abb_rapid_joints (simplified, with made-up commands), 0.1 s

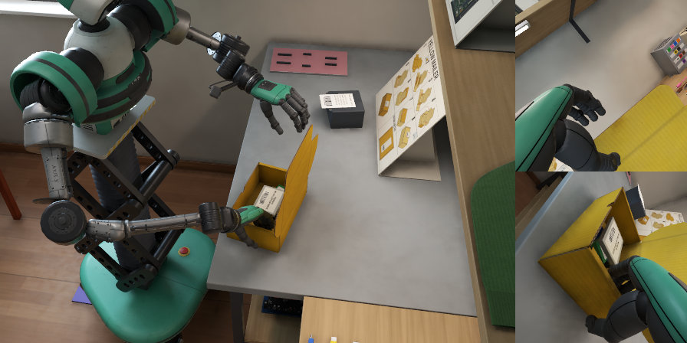R joints 36 46 -54 94 82 -42 -77, 505 -119 841, 46 7 -89, -3 100 6, 34, tips 15 22 124, 21 71 125, 4 72 125, -13 72 122, -27 74 109. L joints 48 33 -49 123 8 -72 50, 533 32 1117, 54 -13 -83, -81 21 -55, 56, tips 15 -10 125, 21 -82 126, 4 -81 126, -13 -80 122, -27 -74 109. Torso joints 322. Base. Camera 868 -988 2000, -28 66 -70, 93 38 -1
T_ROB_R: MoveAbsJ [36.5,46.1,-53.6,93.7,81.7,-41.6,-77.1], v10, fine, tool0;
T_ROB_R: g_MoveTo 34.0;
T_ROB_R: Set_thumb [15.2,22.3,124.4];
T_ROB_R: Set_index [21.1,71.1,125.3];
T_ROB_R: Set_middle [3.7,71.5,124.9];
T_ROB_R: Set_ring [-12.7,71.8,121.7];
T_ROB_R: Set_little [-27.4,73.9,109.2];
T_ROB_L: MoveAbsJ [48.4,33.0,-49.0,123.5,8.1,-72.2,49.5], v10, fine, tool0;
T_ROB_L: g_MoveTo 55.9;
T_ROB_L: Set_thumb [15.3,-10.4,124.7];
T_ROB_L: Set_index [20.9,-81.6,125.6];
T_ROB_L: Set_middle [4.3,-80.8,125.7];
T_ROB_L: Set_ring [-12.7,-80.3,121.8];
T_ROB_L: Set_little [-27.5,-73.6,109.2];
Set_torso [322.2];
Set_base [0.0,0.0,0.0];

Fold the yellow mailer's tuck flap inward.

T_ROB_R: MoveAbsJ [35.2,45.3,-54.0,92.0,82.0,-39.8,-79.5], v150, fine, tool0;
T_ROB_R: g_MoveTo 34.2;
T_ROB_R: Set_thumb [15.3,21.8,124.0];
T_ROB_R: Set_index [21.2,71.3,125.3];
T_ROB_R: Set_ring [-12.7,71.5,121.7];
T_ROB_R: Set_little [-27.5,73.9,109.2];
T_ROB_L: MoveAbsJ [51.6,30.8,-48.8,114.9,10.6,-67.6,47.0], v400, fine, tool0;
T_ROB_L: g_MoveTo 35.9;
T_ROB_L: Set_thumb [15.3,-20.4,124.7];
T_ROB_L: Set_index [20.9,-69.7,125.6];
T_ROB_L: Set_middle [4.3,-67.8,125.7];
T_ROB_L: Set_ring [-12.6,-68.3,121.8];
T_ROB_L: Set_little [-27.5,-68.6,109.2];
Set_base [-0.2,-0.1,0.0];
